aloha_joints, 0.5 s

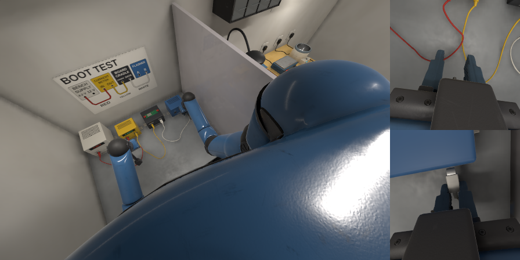R joints 9 16 81 3 -80 -9, 590 -287 41, 28 0 -96, 0 -100 0, 16. L joints -18 0 119 -7 -97 16, 479 116 148, 38 0 -92, 0 -100 0, 35. Torso joints 733. Base. Camera 83 -36 839, 38 -26 -89, -56 -83 0
[-0.308, -0.008, 2.084, -0.118, -1.701, 0.272, 0.37, 0.160, 0.273, 1.410, 0.046, -1.402, -0.158, 0.17, 0.733, 0.000, 0.000, 0.000]

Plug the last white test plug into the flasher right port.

[-0.306, -0.001, 2.073, -0.116, -1.699, 0.270, 0.37, 0.151, 0.344, 1.299, 0.044, -1.365, -0.151, 0.00, 0.733, 0.000, 0.000, -0.001]
